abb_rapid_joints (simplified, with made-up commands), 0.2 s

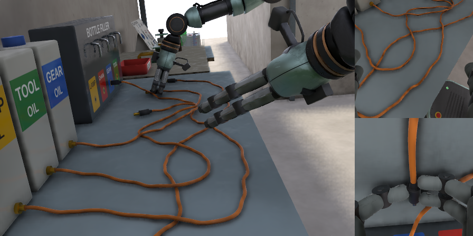R joints -7 33 82 38 -53 -91, 462 -441 3, 40 3 -92, 7 100 7, 9, tips 0 -14 129, 12 12 129, -12 13 130. L joints -34 45 113 99 -45 8, 341 216 142, 37 -77 -53, -90 -44 0, 126, tips 0 75 145, 12 -74 147, -12 -74 147. Torso joints 885. Base. Camera 492 712 301, -8 -94 -32, -99 11 -10
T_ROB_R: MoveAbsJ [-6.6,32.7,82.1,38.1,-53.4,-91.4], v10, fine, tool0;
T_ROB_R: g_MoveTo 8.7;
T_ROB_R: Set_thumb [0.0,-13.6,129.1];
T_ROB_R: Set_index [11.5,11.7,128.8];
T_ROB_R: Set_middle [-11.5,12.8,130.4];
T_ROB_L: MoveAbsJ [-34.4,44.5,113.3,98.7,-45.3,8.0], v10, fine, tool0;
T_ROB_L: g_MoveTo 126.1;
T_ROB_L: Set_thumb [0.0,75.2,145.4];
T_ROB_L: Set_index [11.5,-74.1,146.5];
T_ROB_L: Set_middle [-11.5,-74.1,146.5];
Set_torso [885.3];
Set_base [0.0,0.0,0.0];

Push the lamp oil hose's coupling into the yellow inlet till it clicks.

T_ROB_R: MoveAbsJ [-7.7,33.9,84.2,38.4,-54.1,-89.9], v50, fine, tool0;
T_ROB_R: g_MoveTo 0.0;
T_ROB_R: Set_thumb [0.0,9.1,110.4];
T_ROB_R: Set_index [11.5,-8.2,117.4];
T_ROB_R: Set_middle [-11.5,-9.2,116.2];
T_ROB_L: MoveAbsJ [-34.4,44.5,113.4,98.5,-45.3,8.2], v10, fine, tool0;
Set_base [0.1,0.0,0.0];
